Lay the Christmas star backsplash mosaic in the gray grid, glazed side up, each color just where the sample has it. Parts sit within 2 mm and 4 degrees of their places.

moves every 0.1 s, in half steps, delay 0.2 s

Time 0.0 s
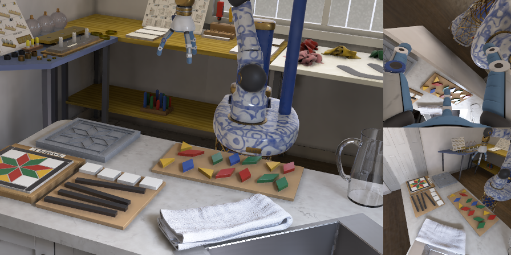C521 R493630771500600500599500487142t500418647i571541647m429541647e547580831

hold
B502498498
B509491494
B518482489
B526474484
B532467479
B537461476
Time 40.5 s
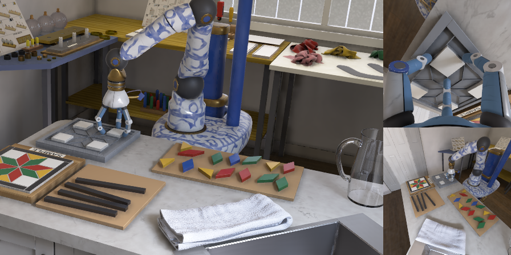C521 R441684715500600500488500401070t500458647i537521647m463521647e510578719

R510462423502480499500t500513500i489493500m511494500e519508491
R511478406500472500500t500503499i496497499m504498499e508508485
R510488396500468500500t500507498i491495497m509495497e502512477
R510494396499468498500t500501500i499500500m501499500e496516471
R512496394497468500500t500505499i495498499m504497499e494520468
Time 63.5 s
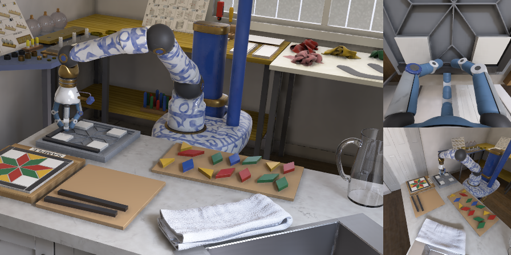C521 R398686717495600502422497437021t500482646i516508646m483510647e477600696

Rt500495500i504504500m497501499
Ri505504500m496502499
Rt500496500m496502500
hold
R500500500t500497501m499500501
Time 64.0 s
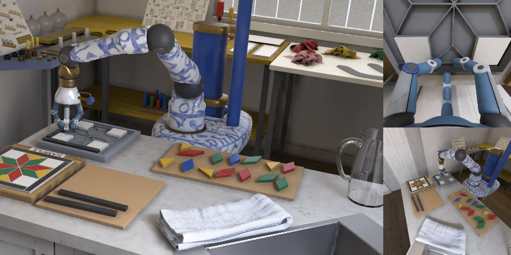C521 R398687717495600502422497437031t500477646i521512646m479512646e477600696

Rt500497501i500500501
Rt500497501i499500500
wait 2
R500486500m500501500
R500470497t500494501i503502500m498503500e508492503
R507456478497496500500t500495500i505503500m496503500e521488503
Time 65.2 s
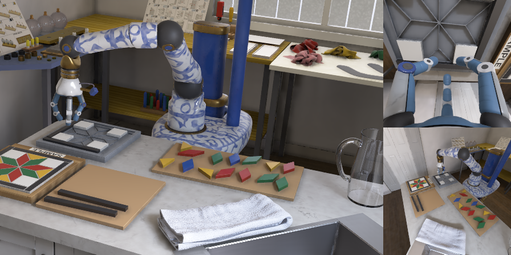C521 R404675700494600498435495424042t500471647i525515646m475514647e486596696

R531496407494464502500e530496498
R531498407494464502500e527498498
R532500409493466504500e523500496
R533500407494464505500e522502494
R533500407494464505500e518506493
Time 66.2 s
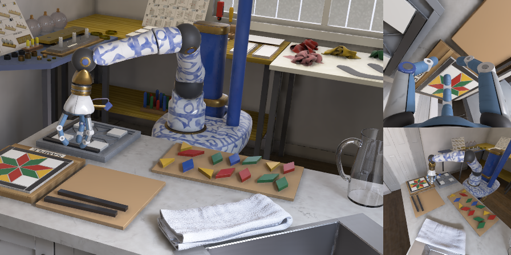C521 R420674647492598484498484401042t500471647i525515646m475515647e498598692

R532500409494464508500e502520485
R533498407494464508500e500524482
R532500409494466508500
R531500407494466508500
R529502408495466510500
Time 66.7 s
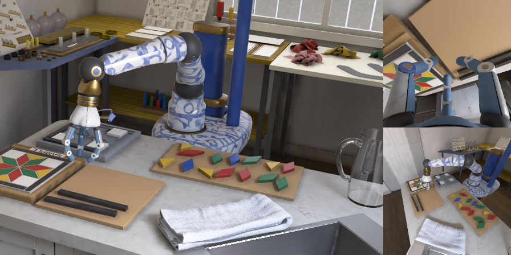C521 R428674624490597478529482406042t500471647i525515646m475515647e498605687

R530502410494466511500
R531504407494466511500
R529510406494466511500
R528518410495474510500
R525526420495484507500
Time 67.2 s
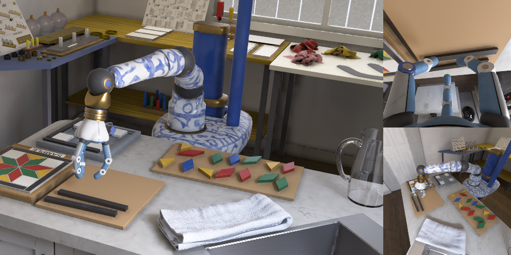C521 R437675595489595471561484423042t500471647i525515646m475515647e492617681

R516534449497492503500
R503536479
R499522496
hold
hold
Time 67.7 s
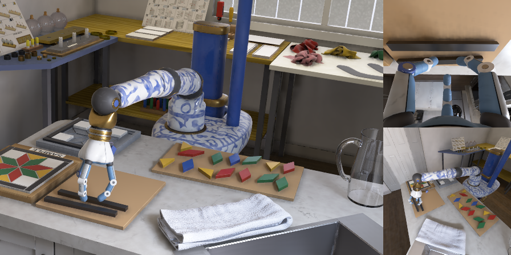C521 R440683586488594469566484426042t500471647i525515646m475515647e484630677

hold
R493502501
R486506502
R488512505
R498514510
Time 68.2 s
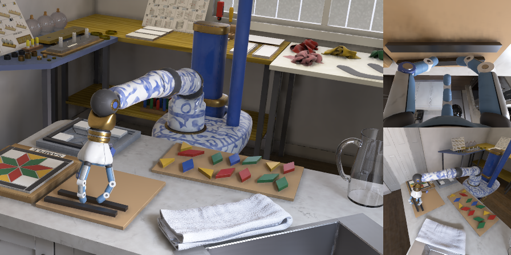C521 R438683586488594469566484426042t500471647i525515646m475515647e484630677

R507508520506500498500
R510502533512500495500e521488503
R511500540515500495500
R514500538515500495500
R513500536513500497500
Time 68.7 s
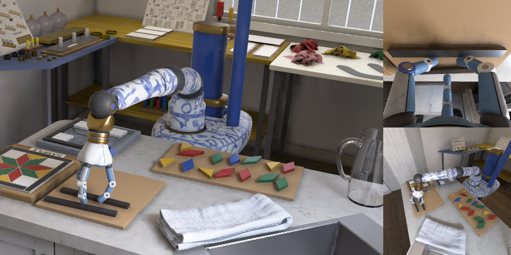C521 R441685594492597477565488425042t500471647i525515646m475515647e489626677

R509498532509500498500
R507486518504500499500
R501480507504500499500
R502486509507500499500
R506494519510500496500
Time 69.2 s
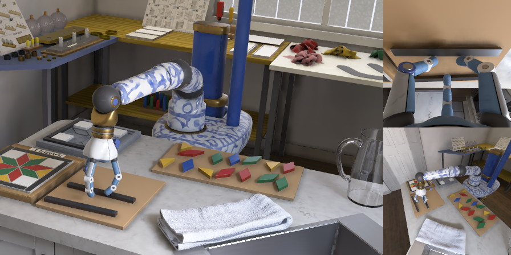C521 R442683599493598482565491425042t500471647i525515646m475515647e491623678

R512498526516500494500
R511502531520500493500
R511508528519500494500
R510508523515500495500
R505504515
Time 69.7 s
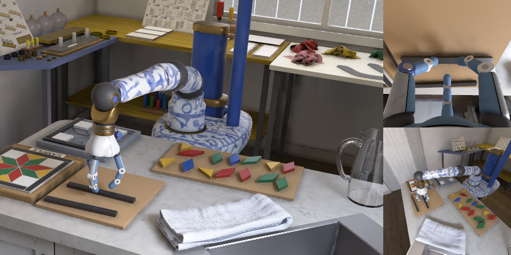C521 R445683606498600496565499424042t500471647i525515646m475515647e489625678

hold
hold
hold
R500490500
R500476500
R500462500
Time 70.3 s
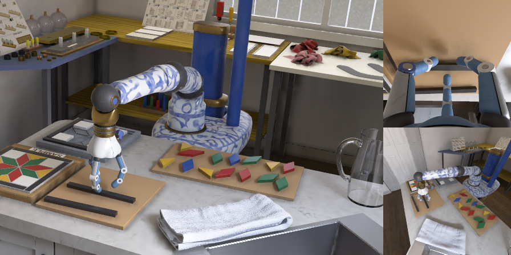C521 R446683608499600499565500424042t500471647i525515646m475515647e488625678

R499458498t500502500i498499500m501499500
R498480494t500504499i497498499m504497499
R498512491t500502500i499499500m501499500
R498528491i499499500
R497526497
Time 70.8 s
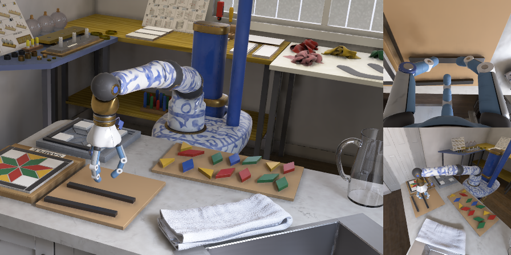C521 R446677607499600499565500424038t500473646i523514646m477513647e484626679

R500516500
hold
hold
hold
R497506500
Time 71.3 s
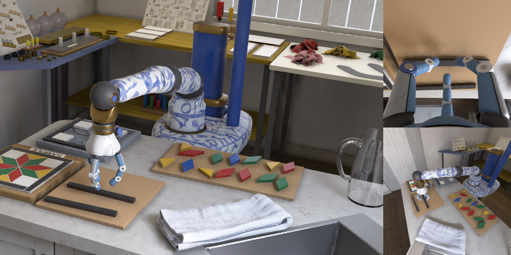C521 R445682606499600499565500424038t500473647i523513646m477513647e485627678

R496514501
R497518503
R500518503
R500518500
R500516500
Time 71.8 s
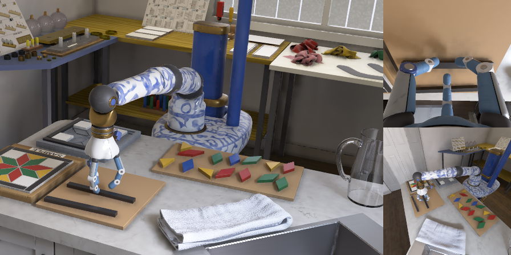C521 R445685607499600499565500424038t500473647i523513646m477513647e486627678

R500510500
hold
hold
Rt500503500i498499501m503499500
Rt500509500i494496501m508496500
Rt500506500i491495500m509495500
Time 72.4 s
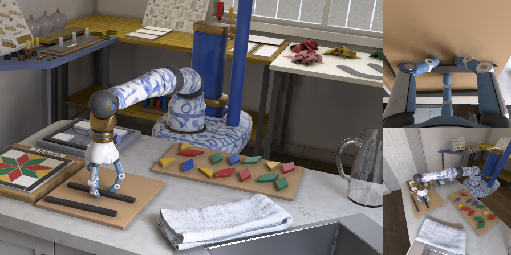C521 R445688607499600499565500424037t500474647i523513646m477513647e486628677

Rt500506500i495497500m505497500
Rt500502499i498499499m501499499
Rt500505498i495497497m505497497
Rt500505497i494497496m507496496
Rt500505498i494497497
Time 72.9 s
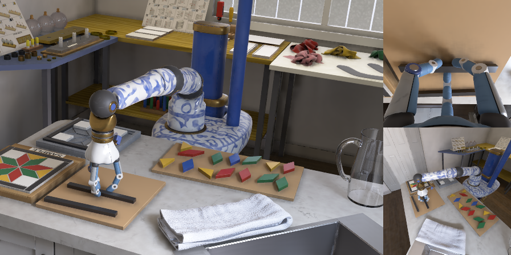C521 R445688607499600499565500424024t500480647i517510647m482511647e486628677

Ri495498498
hold
hold
R500486500
R498476501
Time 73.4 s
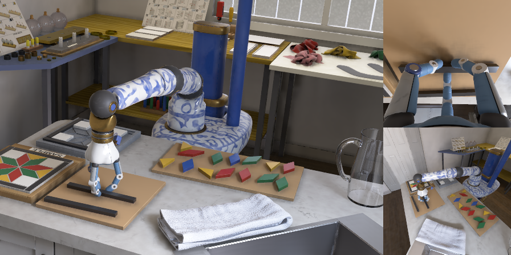C521 R445688607499600499565500424022t500481646i516509646m483511646e486628677

R500472503
R501472502
R500482500
hold
Ri495499499m506495498
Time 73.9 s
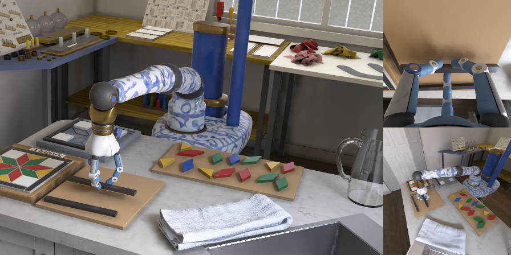C521 R445681607499600499565500424022t500481646i516509646m483511646e484626678

hold
R500496500
R501484502i495497498m507496497
R501470507500502500500
R499466533500510500500e541458507
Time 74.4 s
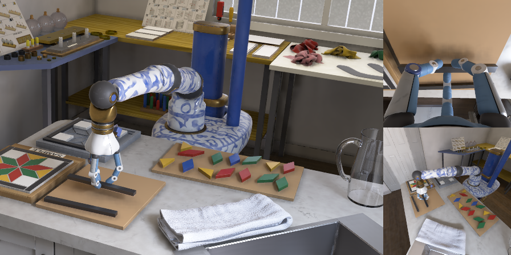C521 R445680607499600499565500424022t500481646i516509646m483510647e484626678

R500472558500518500500
R502480567500526500500
R501490568501532502500
R498494565501536502500
R501494565501538502500
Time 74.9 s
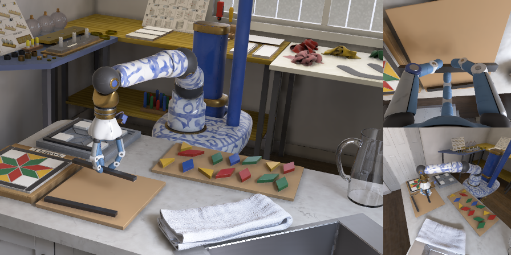C521 R445675621499600499549500413022t500482646i516508646m483510647e499611683

R500496564501538502500e541470520
R500496564501538502500e537476518
R501496562501536502500e533476519
R501498562503536500500i494499498m506495497
R498498562501536502500
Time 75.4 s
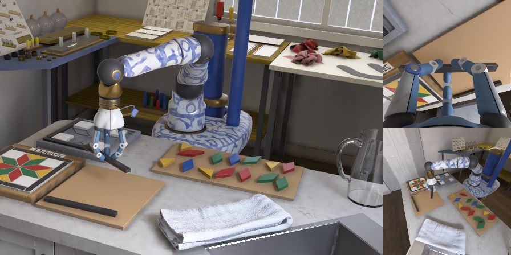C521 R445674638498600499515499401022t500482646i516508646m483510647e510602689

R498500562501536502500
R500498564501538502500
R501498562501538502500e526488517
R500498564501536502500e526492515
R500500564501536502500
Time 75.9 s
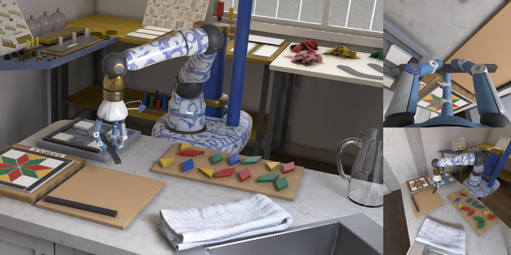C521 R445674656497600500480499402022t500481646i516509646m482510647e517596696

R500500564501536502500
R500500561501536502500
R500502561500536500500e519496510
R498504562500536500500
R498504562501536502500
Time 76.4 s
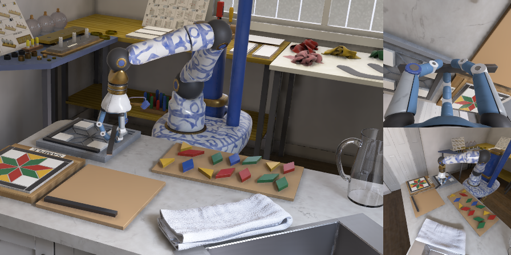C521 R446674673497600500448498415022t500481646i515508646m482510647e523593700

R501506562501536502500
R501512565501534502500e515504502
R500520567501528502500e510506499
R500528545500516500500e502504496
R500532521
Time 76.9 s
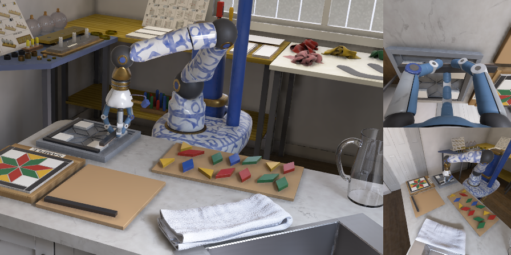C521 R446678691496600501423497436022t500481646i515508646m482510647e526593702

R500520506
hold
R500500500501500502500
hold
R500500500
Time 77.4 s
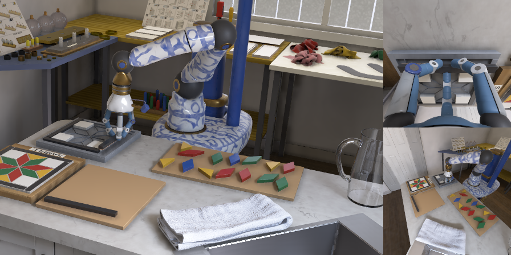C521 R446683694495600501422497438022t500481646i515508646m482510647e526594701

R500506500
R500514500497498500500
R498520501
R498518501
R500510500
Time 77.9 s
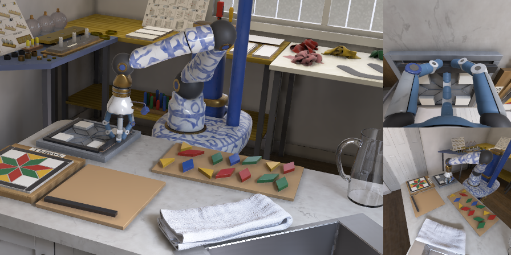C521 R446685694495600500423497437022t500481646i515508646m482510647e524594700

Ri496498498m507496497
Rt500501499i498499498m504498497
Rt500497500i503502500m500500499
Rt500494501i505504501m497502500
Rt500493501i506504501m497502500
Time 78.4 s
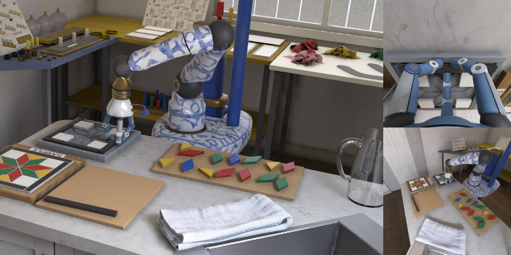C521 R446687694496600500423497437023t500482645i516509646m482511647e524594700

Rt500493502i506504501m497502500
Rt500494501m498501500
Rt500495501i504503501m499500500
hold
Rt500496502
Rt500501500i498499499m504498498
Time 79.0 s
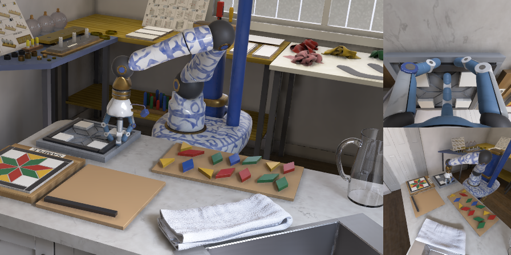C521 R446686694496600500423497437034t500475646i522513646m478512647e524594700

Rt500504499i494497498m507496497
hold
Rm504498499
R500496500t500497501i503502501m495503502
R500482500t500496502i505502502m494504503
R499464493500498500500t500493501i508504502m491505502
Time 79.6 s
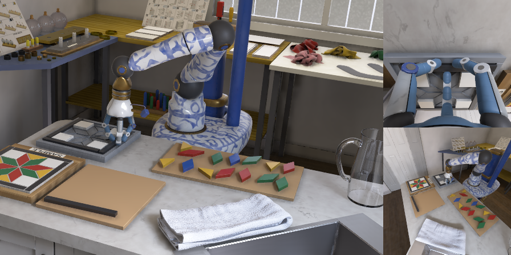C521 R446687694496600500423497437025t500478645i517510645m484509645e524594700

R497452469498492501500
R494454444496484501500e504496505
R494468429493474501500m499501500e494498500
R491482423491468502500
R491490420490466504500
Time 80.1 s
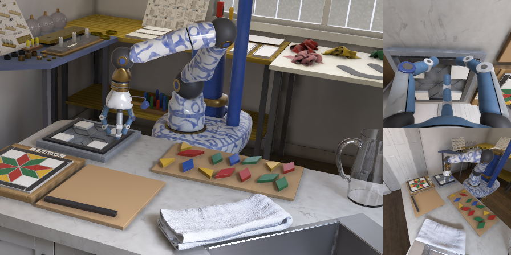C521 R445676685495600498429495430042t500471646i525514647m475515647e525592702

R493494419490464506500
R491496420490464506500e482502492
R493498422490464506500e481506487
R491498420490464506500e480506486
R491500420491464508500e478508484
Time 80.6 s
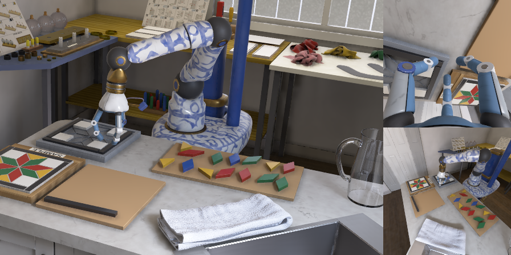C521 R442674663493599488456486411042t500471646i525514647m475515647e520593700

R493500419489464509500e477512483
R491500420489466509500e479514481
R491500420489466509500e477516480
R491500420491464511500
R491500420489464512500
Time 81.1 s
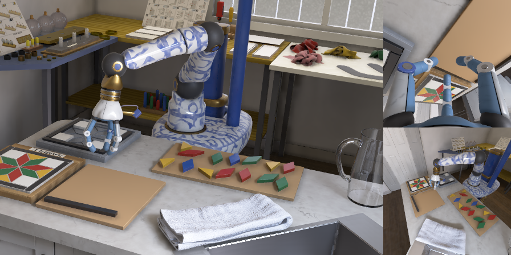C521 R440674641491597478489477403042t500471646i525514647m475515647e513597695

R491500420489466512500
R491500420491466514500
R491502420492466515500e478530474
R490502419492466515500e476536473
R491502420489468515500e471534475
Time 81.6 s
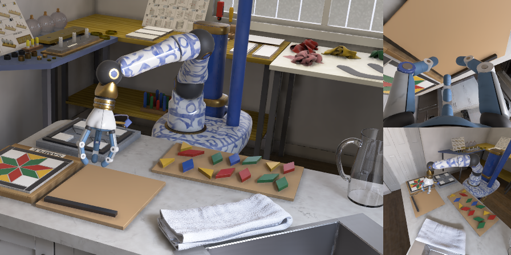C521 R437673618489594468524471407042t500471646i525514647m475515647e506603688

R491504420489468515500e468534478
R491504420490468516500e466540476
R490506419492468518500
R490510419492468518500
R490518416492474515500
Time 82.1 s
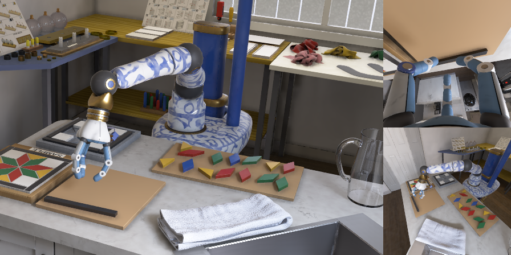C521 R435674595487590458555471422042t500471646i525514647m475515647e496615681

R490526421494482511500
R494536450495490507500
R497534481
R499520496
hold
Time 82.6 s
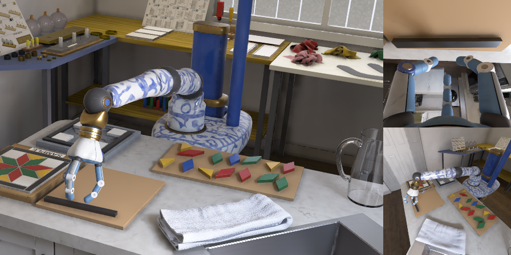C521 R432680578485587452571476434042t500471646i525514647m475515647e484630677

hold
hold
R499506498
R497514500
R499512508
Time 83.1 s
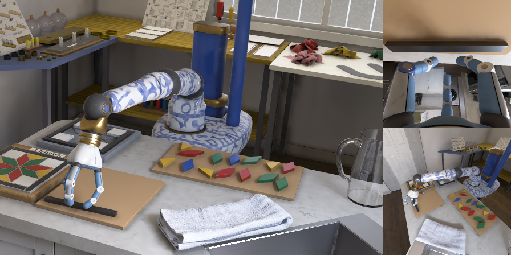C521 R432683577485586451571475434042t500471646i525514647m475515647e484631677

R504506517502500499500
R511502528509500498500
R510502536513500497500
R510500539517500496500
R510500539519500494500
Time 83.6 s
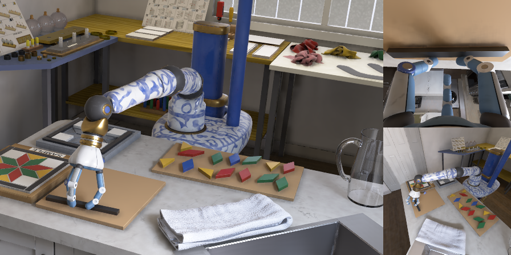C521 R434685583487589456571477433042t500471646i525514647m475515647e488626677

R510502539520500496500
R511500540520500496500e507498499
R511500540519500494500e507500499
R510502539517500496500
R510500536515500495500
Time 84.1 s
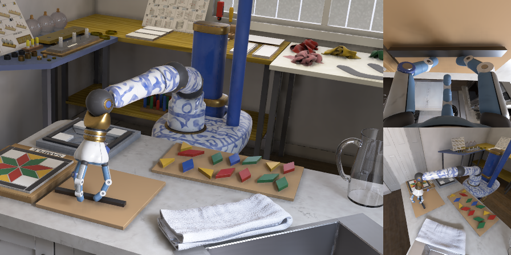C521 R437685595492596473569486429042t500471646i525514647m475515647e490625678

R509496529510500496500
R504488517507500499500
R501482507
R501486510506500498500
R506492519512500495500
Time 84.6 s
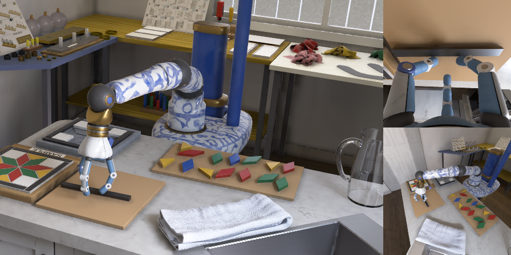C521 R439683601493598480569490428042t500471646i525514647m475515647e492622679

R508500527519500494500
R509504532522500494500
R509508529520500496500
R507506523516500497500
R503504513509500498500
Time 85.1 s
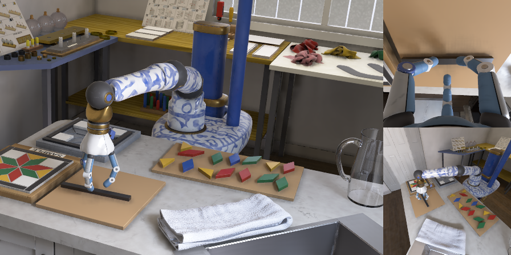C521 R441683608498600496569498427042t500471646i525514647m475515647e488625678

R501502504503500497500
R501500502
hold
R500498500
R500490500
R500478500
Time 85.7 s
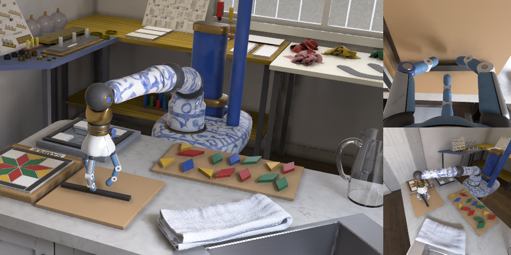C521 R442684610499600499569500427042t500471646i525514647m475515647e487626678

R500462500
R499456498t500502501i498499500m502499500
R498480494t500502499i496498498m504497498
R496512490t500501500i498499500m502499500
R499528493t500501500
